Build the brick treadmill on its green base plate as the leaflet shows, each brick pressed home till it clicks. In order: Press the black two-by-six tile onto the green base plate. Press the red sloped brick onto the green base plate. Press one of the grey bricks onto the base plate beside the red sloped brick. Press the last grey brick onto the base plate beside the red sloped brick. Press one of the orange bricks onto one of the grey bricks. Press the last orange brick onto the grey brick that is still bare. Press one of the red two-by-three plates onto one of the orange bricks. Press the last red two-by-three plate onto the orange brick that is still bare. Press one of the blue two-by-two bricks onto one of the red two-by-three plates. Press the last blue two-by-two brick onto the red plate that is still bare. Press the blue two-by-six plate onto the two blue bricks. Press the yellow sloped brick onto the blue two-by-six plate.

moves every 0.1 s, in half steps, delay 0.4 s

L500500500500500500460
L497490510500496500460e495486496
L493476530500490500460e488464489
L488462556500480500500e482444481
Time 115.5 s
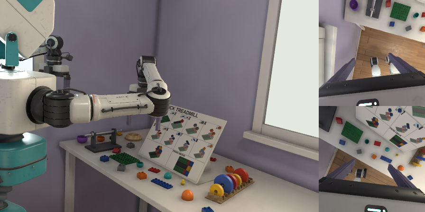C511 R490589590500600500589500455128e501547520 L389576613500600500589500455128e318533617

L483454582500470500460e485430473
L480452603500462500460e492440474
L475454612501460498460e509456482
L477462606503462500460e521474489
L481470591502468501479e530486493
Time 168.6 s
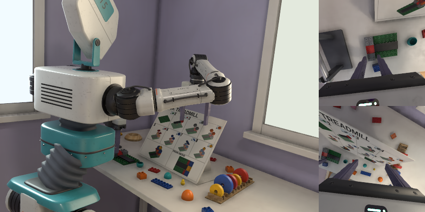C511 R541587605500600500586500449088e555537533 L455631638500600500566500425041e390547673

R438556476499478503500 L563436440
R453542483499486503500 L553446448
R468528489501494502500 L545456458
R485514495500498500500 L533470469
R496504498 L523478480
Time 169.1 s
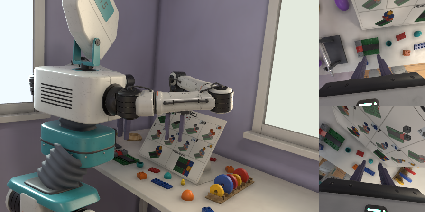C511 R522605598501600500596499471048e556543531 L468612626500600500566501425041e404537669

L513490490
hold
L500500500
hold
hold
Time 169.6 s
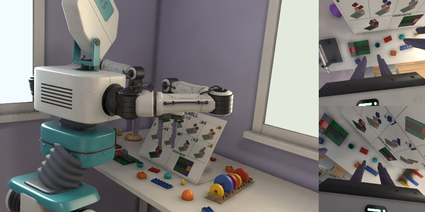C511 R516610595500600500597500475046e556546532 L478602617500600500566500425041e417532662

B500500504
B500500511
B500500520
R499500503 B500500528
L498500501 B500500536
B500500543
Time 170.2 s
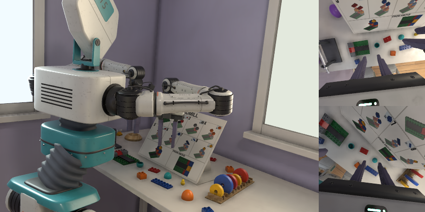C511 R516610596500600500597500476046e556546532 L478602617500600500566500425041e417532662

B500500550
R498500501 B500500556
R498500501500498500500 B500500562
B500500567
B500500572
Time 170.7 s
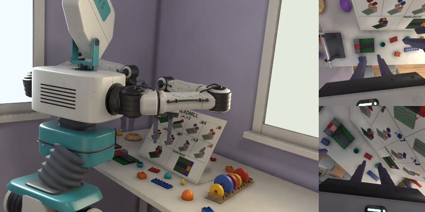C511 R510610607500600500599500487046e558546548 L470602623500600500574500433041e404532660

B500500575
L498500500 B500500578
B500500580
B500500582
B500500582
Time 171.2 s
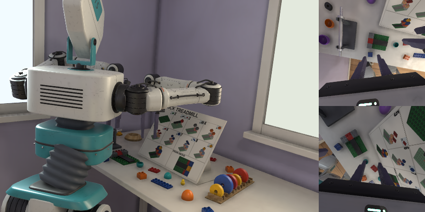C511 R492610628500600500599500515046e552546589 L448602633500600500590500456041e373532650

B500500581
B500500580
B500500578
B500500575
B500500571
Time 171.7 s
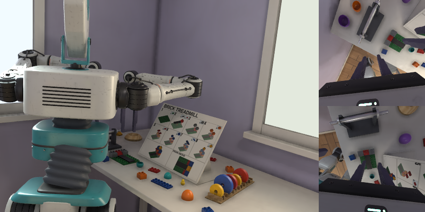C511 R468610645500600500591500542046e539546620 L425602637500600500598500482041e350532634

B500500567
B500500562
B500500556
B500500550
L502500501 B500500543
